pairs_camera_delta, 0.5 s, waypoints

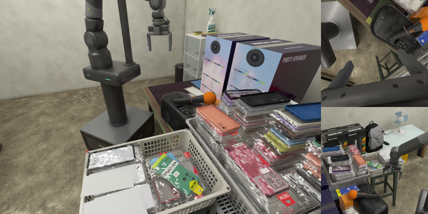R -3 -336 907, 5 87 50, 96 10 -27, 110. Camera 715, -3 -85 -53

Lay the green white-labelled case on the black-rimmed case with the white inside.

position x=+8 y=+128 z=-98 rotation rx=-2.7 ry=+31.2 rz=+7.8 grip=-8
